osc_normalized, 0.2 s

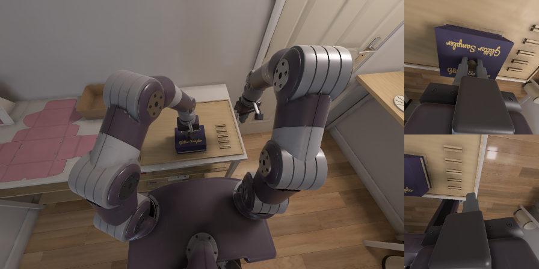R 403 -255 180, 0 0 -100, 28 -96 0, 0. L 401 0 107, 2 0 -100, -2 -100 0, 21. Base. Camera 10 -10 746, 51 -7 -86, -13 -99 0

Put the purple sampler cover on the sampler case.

[0.000, 0.000, 0.000, 0.000, 0.000, 0.000, 0.99, -0.001, 0.000, -0.033, 0.000, 0.000, 0.000, 0.73, 0.000, 0.000, 0.000]
